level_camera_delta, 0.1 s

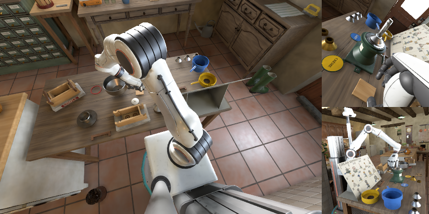R -159 685 526, 0 100 1, 99 0 12, 34, tips 22 28 162, 22 105 163, 9 62 105, -14 57 94, -30 55 84. Base. Camera 739, 0 88 47, 100 0 0

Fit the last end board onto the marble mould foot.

R498517504500499500501t501500500i500500500m500500500r500500500l500500500 B500500500
